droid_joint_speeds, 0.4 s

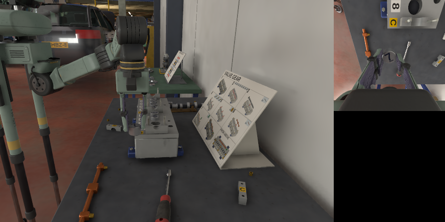R joints 17 111 87 57 73 103 13, 646 -467 180, 0 -1 -100, 100 0 0, 33. Torso joints 602. Base. Camera 681 -1053 418, 9 94 -33, 100 -9 2

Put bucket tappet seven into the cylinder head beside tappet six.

[-0.49, 0.14, -0.18, 0.23, -0.11, 0.14, 0.19, 0.77, 0.000, 0.000, 0.000, 0.000]
